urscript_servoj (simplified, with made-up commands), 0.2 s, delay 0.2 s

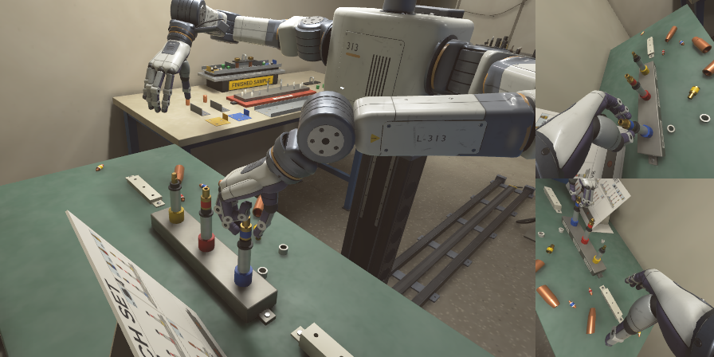R joints 72 82 -60 124 87 -65 12, 465 -302 230, 0 0 -100, 86 50 0, 96, tips 15 -12 123, 21 106 124, 4 106 125, -13 107 122, -28 104 102. L joints 96 46 -102 97 102 -46 -15, 574 127 154, 0 1 -100, -48 88 1, 21, tips 15 -29 124, 24 -64 125, 7 -64 125, -10 -40 62, -22 -39 56. Torso joints 691. Base. Camera 879 488 502, -60 -64 -48, -75 66 7
right: servoj([1.2561, 1.4336, -1.0516, 2.1563, 1.5265, -1.1343, 0.2074])
right: rq_move(0)
right: set_thumb([0.015, -0.012, 0.123])
right: set_index([0.021, 0.106, 0.124])
right: set_middle([0.004, 0.106, 0.125])
right: set_ring([-0.013, 0.107, 0.122])
right: set_little([-0.028, 0.104, 0.102])
left: servoj([1.6795, 0.8014, -1.7838, 1.6929, 1.7810, -0.8046, -0.2587])
left: rq_move(200)
left: set_thumb([0.015, -0.029, 0.124])
left: set_index([0.024, -0.064, 0.125])
left: set_middle([0.007, -0.064, 0.125])
left: set_ring([-0.010, -0.040, 0.062])
left: set_little([-0.022, -0.039, 0.056])
set_torso([0.691])
set_base([0.000, 0.000, 0.0000])

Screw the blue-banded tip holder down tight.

right: servoj([1.2562, 1.4328, -1.0512, 2.1544, 1.5266, -1.1341, 0.2062])
left: servoj([1.7508, 0.7822, -1.8636, 1.8894, 1.1723, -0.8941, 0.8376])
left: set_thumb([0.015, -0.028, 0.124])
left: set_index([0.024, -0.065, 0.125])
left: set_ring([-0.010, -0.041, 0.065])
left: set_little([-0.021, -0.039, 0.060])
